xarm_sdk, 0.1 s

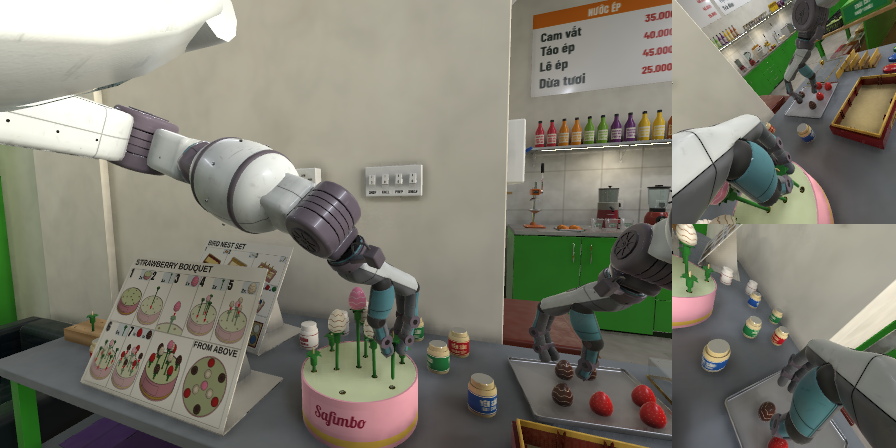R 742 -472 93, 2 0 -100, 79 62 1, 44, tips 21 25 153, 33 90 154, 9 90 155. L 553 -182 165, 6 1 -100, -87 49 -5, 0, tips 22 -47 152, 34 -66 154, 9 -68 154. Base. Camera 34 -296 417, 92 37 -9, 37 -93 -2
right.set_servo_cartesian([742.4, -471.6, 92.6, 179.3, 0.5, 128.2])
right.set_gripper_position(316)
right.move_thumb(21.5, 25.4, 153.1)
right.move_index(33.5, 89.9, 154.4)
right.move_middle(9.0, 90.2, 154.6)
left.set_servo_cartesian([553.1, -181.9, 165.2, -177.3, 1.9, -119.4])
left.set_gripper_position(0)
left.move_thumb(21.6, -46.5, 152.1)
left.move_index(33.6, -66.3, 153.9)
left.move_middle(8.5, -67.7, 153.9)
base.move(0.0, 0.0, 0.0)

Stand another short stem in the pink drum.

right.set_servo_cartesian([742.6, -471.1, 92.5, 179.3, 0.5, 128.2])
right.set_gripper_position(315)
right.move_thumb(21.4, 25.6, 153.1)
left.set_servo_cartesian([553.1, -180.4, 159.8, -178.4, 1.1, -119.7])
left.move_thumb(21.9, -59.5, 148.0)
left.move_index(31.8, -58.9, 151.1)
left.move_middle(8.0, -60.7, 150.5)
base.move(0.0, 0.1, 0.0)
